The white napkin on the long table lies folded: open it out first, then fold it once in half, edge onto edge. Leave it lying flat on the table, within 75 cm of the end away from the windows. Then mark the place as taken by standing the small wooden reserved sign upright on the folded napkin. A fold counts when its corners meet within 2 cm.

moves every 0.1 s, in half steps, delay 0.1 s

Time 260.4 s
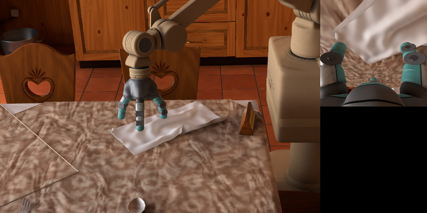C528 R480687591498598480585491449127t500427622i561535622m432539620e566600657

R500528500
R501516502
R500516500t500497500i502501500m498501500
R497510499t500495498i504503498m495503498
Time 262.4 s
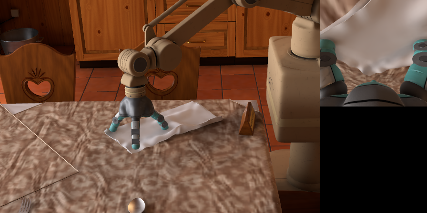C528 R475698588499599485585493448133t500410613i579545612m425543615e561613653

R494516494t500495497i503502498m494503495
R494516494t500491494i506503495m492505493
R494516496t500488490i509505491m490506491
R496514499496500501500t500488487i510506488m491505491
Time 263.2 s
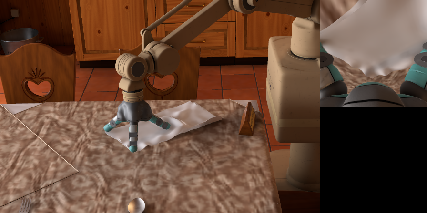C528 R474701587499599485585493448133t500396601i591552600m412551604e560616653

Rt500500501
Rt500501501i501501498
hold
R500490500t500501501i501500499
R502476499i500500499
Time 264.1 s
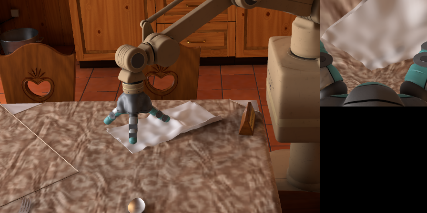C528 R475690587500599488585494447133t500398603i589551603m411551603e563609653

R552418516516506499500
R556430517516504499500
R542456513510502499500
R521482506
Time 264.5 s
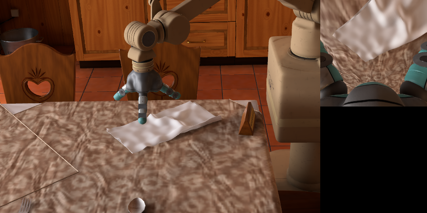C528 R484675590500600498583499444133t500398603i589551603m411551603e569598654

R504498501502500499500
hold
hold
Rt500500501i499499501m501499501
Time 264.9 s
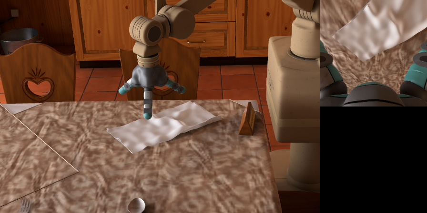C528 R487673591500600501583500444133t500398603i589551603m411551603e571595655

Rt500506505i494497506m506497506
Rt500514512i488493512m512493512
Rt500519514i485491513m516491514
Rt500516511i487493510m514492512
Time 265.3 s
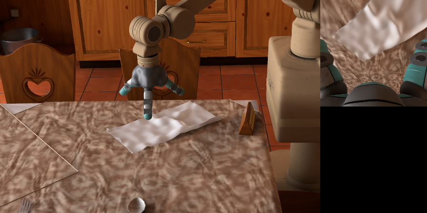C528 R487673591500600501583500444133t500407611i581546612m418547610e571595655

hold
hold
hold
R504498501m502499501
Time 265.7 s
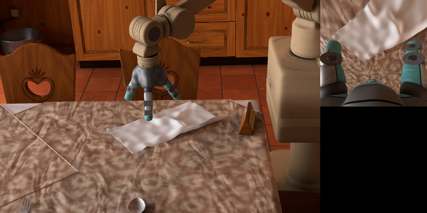C528 R487673591500600500583500444133t500419619i571541619m429541619e571595655

R528502503500496500500t500504500i496498500m504497500
R556504504500492500500t500504501i495497502m505497502
R578506507500490500500t500512504i485491505m515491505
R589508508500488500500t500501500i500500499m500500499
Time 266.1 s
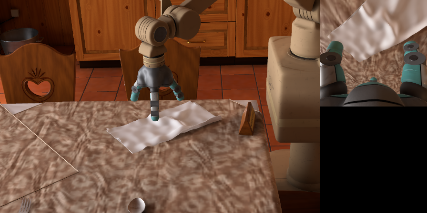C528 R493674591500600500584500446133t500422620i567538621m434538621e575590656

R596508508500486500500t500503499i500500498m501500498
R596508510500486500500t500504498i500500497m500500497
R596508508501486497500t500508499i495497498m505497498
R597508507501486497500t500510499i492496499m508496499
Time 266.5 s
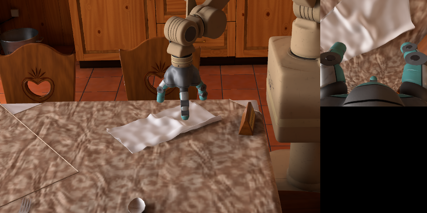C528 R513676594499600500589501455123t500428620i562536621m438536621e585578659

R597510507500486500500t500510499i492495499m508495499
R598510509500486500500t500510499i491495499m509495499
R598508509501486497500t500510500i491495500m510494500
R596508508501486497500t500505500i496498500m504497500
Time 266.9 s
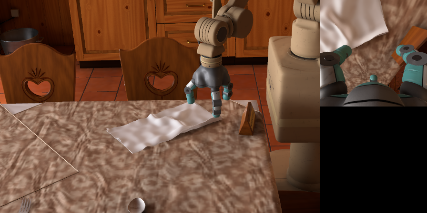C528 R534678596499600500593501464101t500440619i553531620m447531620e595570661

R596508508499486498500t500504500i495497500m505497500
R591508507500488500500t500504500i495497500m505497500
R583508508500490500500t500509499i488493499m512493499
R568506507501490497500t500501500i499499500m501500500
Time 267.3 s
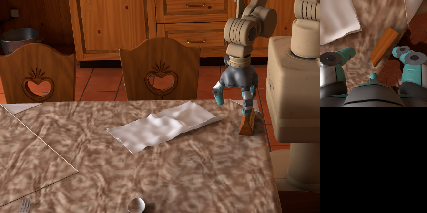C528 R556680598499600500597501474084t500448619i546527620m455526620e606564665

R539504504
hold
R500500500500500500500i502501500
hold
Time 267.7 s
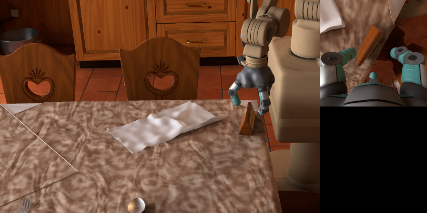C528 R563681599500600501598500478083t500448619i545526620m455526620e608563665

R500502500
R501522502
R501544502
R498560501
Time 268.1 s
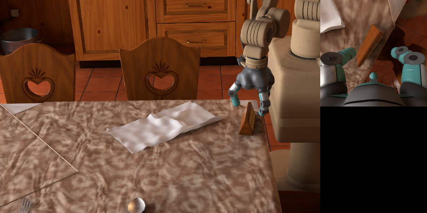C528 R564685599500600500598500478083t500448619i545526620m455526619e606565662

R498562501
R501550502
R501532502
R501516502
